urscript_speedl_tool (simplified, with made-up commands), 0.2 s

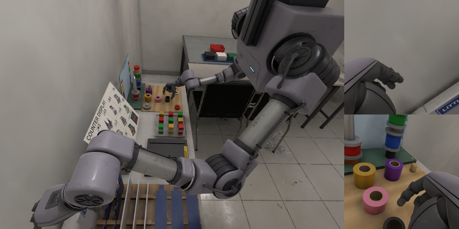R 24 755 1028, -25 94 -24, -64 3 76, 43, tips 15 7 124, 24 86 126, 5 44 74, -11 40 66, -27 38 59. L -218 486 158, 0 100 2, 100 0 2, 96, tips 15 12 123, 26 -105 124, 5 -106 125, -16 -106 122, -40 -102 103. Base. Camera 1633, 5 68 74, 100 -7 0

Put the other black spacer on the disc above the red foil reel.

right: speedl(in_tool([-0.023, 0.007, 0.072, 0.00, 0.00, 0.00]), a=5)
right: rq_move(153)
right: set_thumb([0.000, 0.023, 0.000])
right: set_index([-0.007, -0.023, 0.000])
right: set_middle([0.000, 0.000, 0.000])
right: set_ring([0.000, 0.000, 0.000])
right: set_little([0.000, 0.000, 0.000])
left: speedl(in_tool([0.000, 0.000, 0.000, 0.00, 0.00, 0.00]), a=5)
left: rq_move(0)
left: set_thumb([0.000, 0.000, 0.000])
left: set_index([0.000, 0.000, 0.000])
left: set_middle([0.000, 0.000, 0.000])
left: set_ring([0.000, 0.000, 0.000])
left: set_little([0.000, 0.000, 0.000])
set_base([0.000, 0.000, 0.00])
